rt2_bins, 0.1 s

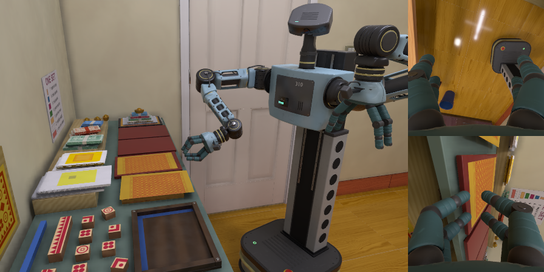R 533 -148 2, 88 -27 -40, 39 -12 91, 15, tips 19 -16 131, 19 15 131, -19 15 131, -19 -15 131. L 366 434 236, 0 0 -100, 0 -100 0, 112, tips 19 66 131, 19 -66 131, -19 -66 131, -19 66 131. Base. Camera 1051 810 472, -50 -80 -34, -85 53 1

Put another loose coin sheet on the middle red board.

0 133 147 127 128 128 126 224 128 129 128 128 128 128 128 128 128 128 128 128 128 129 128 128 128 128 0 128 128 128 128 128 128 128 128 128 128 128 128 128 128 128
